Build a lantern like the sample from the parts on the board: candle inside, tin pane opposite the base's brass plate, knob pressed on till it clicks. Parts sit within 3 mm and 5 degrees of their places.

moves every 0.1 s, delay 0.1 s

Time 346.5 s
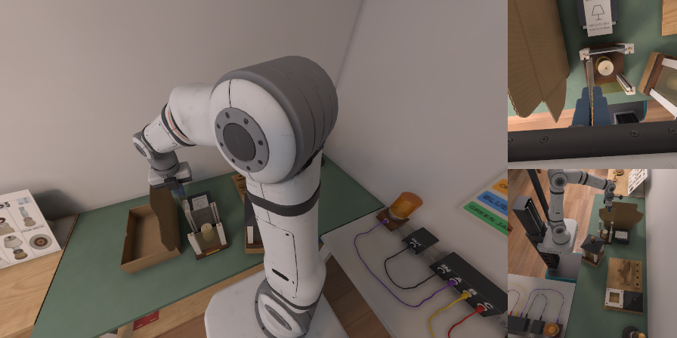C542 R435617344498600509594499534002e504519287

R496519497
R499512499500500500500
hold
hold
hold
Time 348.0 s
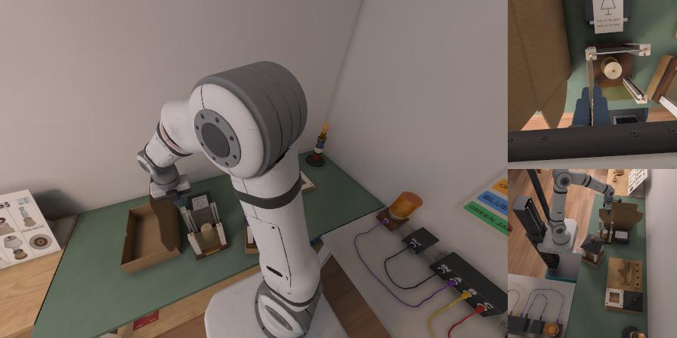C542 R432630342497600509592500539002e498521290

R502508495504500502500
R502509494505500502500
R502507495
R501503498501500501500
R500500500
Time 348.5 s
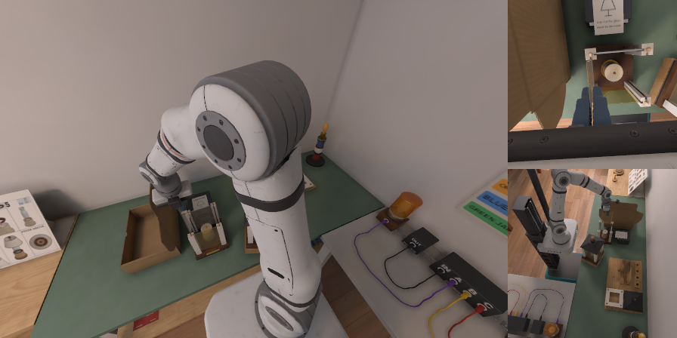C542 R433633341494599514592500539002e499521289

hold
R500501500
R500510500
R500520500501500500500
R500530500
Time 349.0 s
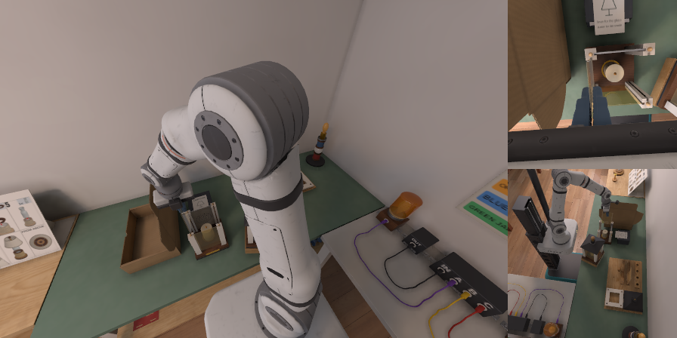C542 R433636341494599514592500539002e498521290

R500536499
R500539499
R500540499501500500500
R500538499
R501536499501500501500
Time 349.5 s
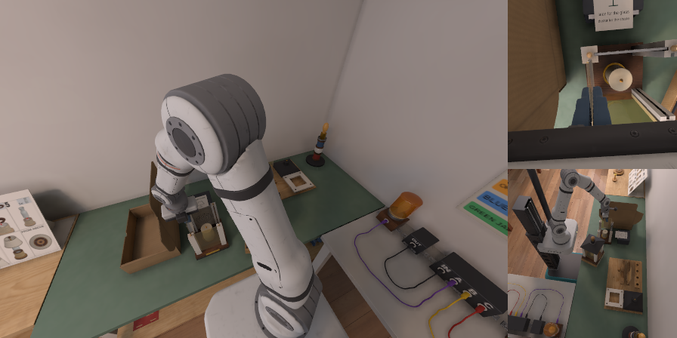C542 R433655340494599516592499539002e488525296

R501527500
R501518500
R500510499
R500507500
R500504500
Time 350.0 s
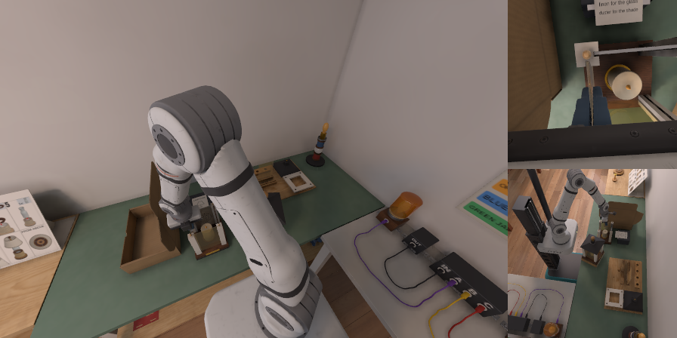C542 R433666340493598516592500539002e480530301

hold
hold
R500501500500500500528
hold
hold
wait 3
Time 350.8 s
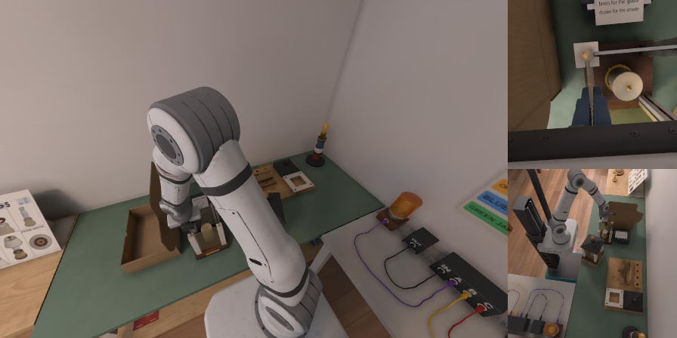C542 R433666340493598516592500539002e479530302

hold
hold
R500499500
hold
R500498499
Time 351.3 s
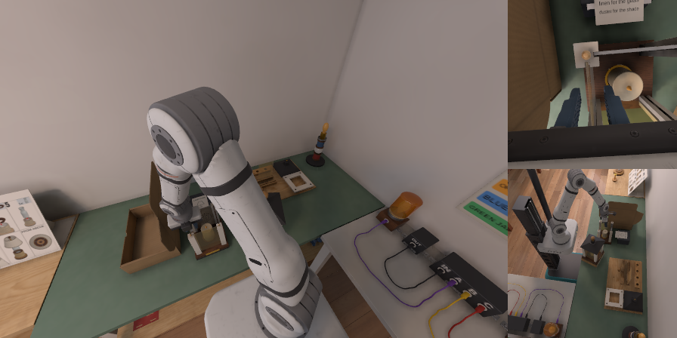C542 R433667340493598516592500539030e479530302

R501492498
R501484497
R502478497
R502475497
R504474499500501500500
